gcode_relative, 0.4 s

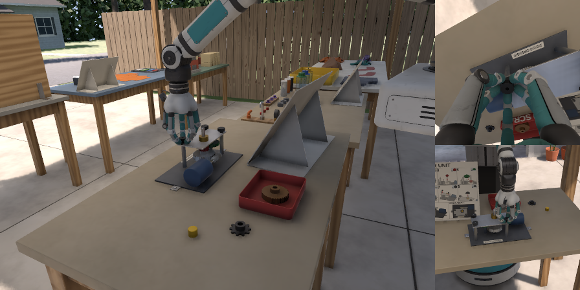R 714 178 108, 0 0 -100, -89 -46 0, 25, tips 0 -21 146, 19 -6 147, 12 16 146, -12 17 147, -20 -6 146. Camera 44 775 438, 61 -70 -37, -76 -65 -3

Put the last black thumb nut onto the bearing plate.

G91 G1 X-0.6 Y-0.3 Z0.3 A0.0 B0.1 C13.8 S33.1
M100 (thumb) 0.0 -3.8 0.1
M100 (index) 3.0 -1.0 -0.1
M100 (middle) 2.0 3.0 0.8
M100 (ring) -2.8 3.8 -0.9
M100 (little) -2.1 -0.8 -1.0
